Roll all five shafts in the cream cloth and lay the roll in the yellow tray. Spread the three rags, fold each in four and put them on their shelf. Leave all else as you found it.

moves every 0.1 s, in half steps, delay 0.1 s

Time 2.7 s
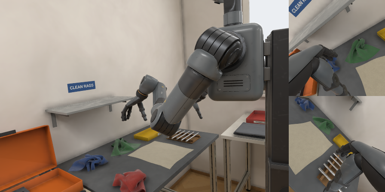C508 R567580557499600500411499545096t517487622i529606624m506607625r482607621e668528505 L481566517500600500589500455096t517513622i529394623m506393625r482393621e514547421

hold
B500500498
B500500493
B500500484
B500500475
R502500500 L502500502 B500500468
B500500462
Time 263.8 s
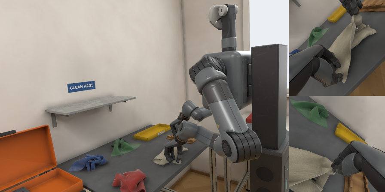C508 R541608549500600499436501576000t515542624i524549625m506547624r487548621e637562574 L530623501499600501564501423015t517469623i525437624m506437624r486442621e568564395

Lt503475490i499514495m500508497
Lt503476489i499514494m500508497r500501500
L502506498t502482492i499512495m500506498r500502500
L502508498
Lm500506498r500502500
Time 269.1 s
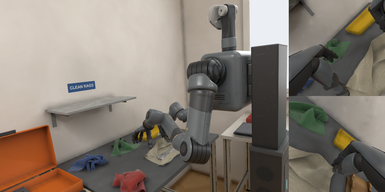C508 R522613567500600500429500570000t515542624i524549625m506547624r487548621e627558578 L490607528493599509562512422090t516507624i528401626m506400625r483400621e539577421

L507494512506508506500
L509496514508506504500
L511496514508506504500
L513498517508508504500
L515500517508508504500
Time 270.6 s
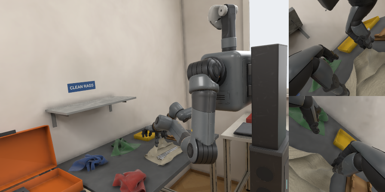C508 R522613567500600500429500570000t515542624i524549625m506547624r487548621e627558578 L503609544483593532543536417089t517506623i528403626m506400624r483400621e547579423

L517516519506504502500
L513522515506504502500
L508526510
L504526504
L500520502
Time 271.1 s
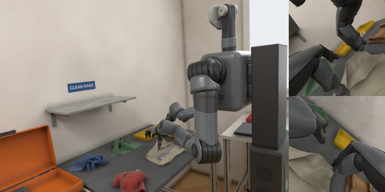C508 R522613567500600500429500570000t515542624i524549625m506547624r487548621e627558578 L507614548482591537540541418089t517506623i528402626m506400624r483400621e551580426

L500514502
hold
hold
L490500506
L482500511
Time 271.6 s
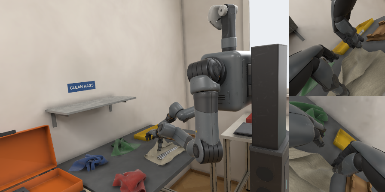C508 R522613567500600500429500570000t515542624i524549625m506547624r487548621e627558578 L507617549482591537540541418089t517506623i528402626m506400624r483400621e551580427

L477500515
L477500515500502500500
L479500513
L482498511
L490500508
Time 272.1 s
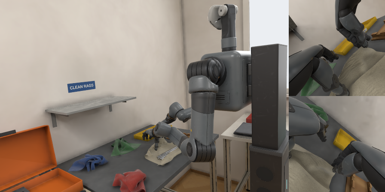C508 R522613567500600500429500570000t515542624i524549625m506547624r487548621e627558578 L501617553483591537539541417089t517506623i528402626m506400624r483400621e545580431

hold
L500500500
hold
hold
hold
L488500503
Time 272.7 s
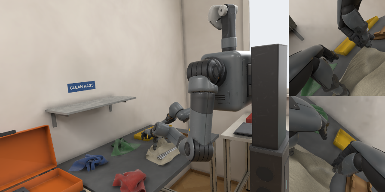C508 R522613567500600500429500570000t515542624i524549625m506547624r487548621e627558578 L499617554483591537539541417089t517506623i528402626m506400624r483400621e545580431

L476500507
L470500505
L468500499
L468500491502498500500
L471498485
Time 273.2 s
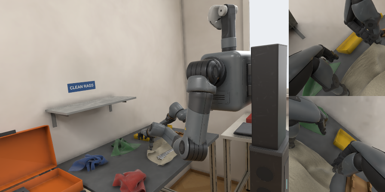C508 R522613567500600500429500570000t515542624i524549625m506547624r487548621e627558578 L492617554482591537539541418089t517506623i528402626m506400624r483400621e539579432

L473500481
L473500481
L473500481
L473500481
L473500481
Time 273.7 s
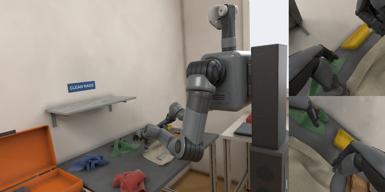C508 R522613567500600500429500570000t515542624i524549625m506547624r487548621e627558578 L484617548482591537540541418089t517507623i528402626m506400624r483400621e534577427

L473500481
L471500483
L471500485
L471500487
L468498489
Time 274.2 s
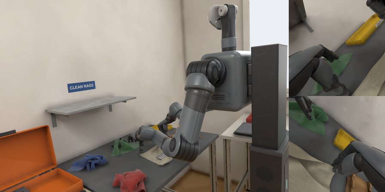C508 R522613567500600500429500570000t515542624i524549625m506547624r487548621e627558578 L476617544482591537540541418089t517507623i528402626m506400624r483400621e529574424

L468496489
L468496491
L470496495
L474494497
L484496497
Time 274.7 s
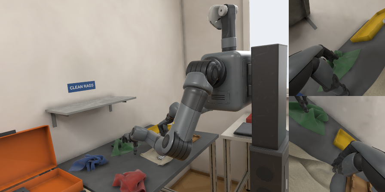C508 R522613567500600500429500570000t515542624i524549625m506547624r487548621e627558578 L468616542482591537540541418089t517507623i528402626m506400624r483400621e522571423

hold
hold
hold
hold
L508486500498502500500
L518472499e491490486
